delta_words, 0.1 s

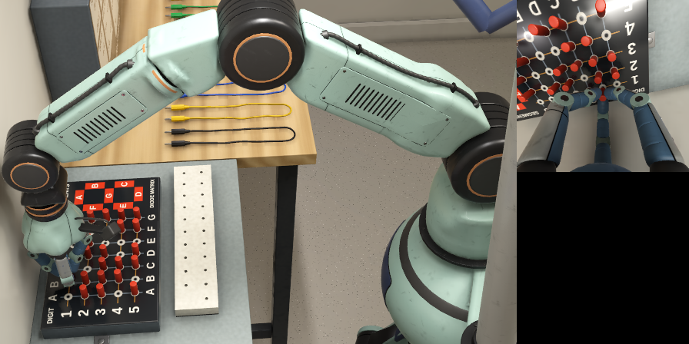R -294 972 726, 1 100 0, -65 0 -76, 5, tips 0 -10 145, 9 5 145, -9 5 145. Base. Camera 1036, 0 72 70, 100 -1 0

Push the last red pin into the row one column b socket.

R left 1 down 12 open 6t500517489i477486482m523486483
